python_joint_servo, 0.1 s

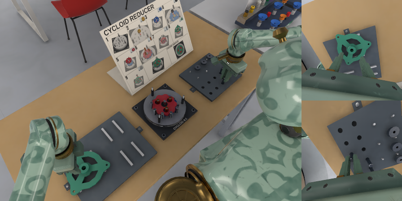R joints 92 57 -88 120 117 -107 4, 432 -247 51, 0 0 -100, 100 4 0, 11. L joints 103 93 -88 125 -126 115 66, 357 429 116, 1 0 -100, 96 -29 0, 50. Torso joints 271. Base. Camera 66 308 754, 50 -25 -83, -48 -88 -2
right.servo_j([1.603, 1.003, -1.531, 2.101, 2.050, -1.868, 0.077])
right.gripper.move(0.011)
left.servo_j([1.802, 1.627, -1.531, 2.180, -2.199, 2.015, 1.155])
left.gripper.move(0.050)
torso.move(0.271)
base.move(0.000, 0.000, 0.000)

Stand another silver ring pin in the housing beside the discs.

right.servo_j([1.663, 0.979, -1.532, 2.108, 2.122, -1.909, 0.127])
right.gripper.move(0.008)
left.servo_j([1.801, 1.628, -1.531, 2.178, -2.198, 2.014, 1.154])
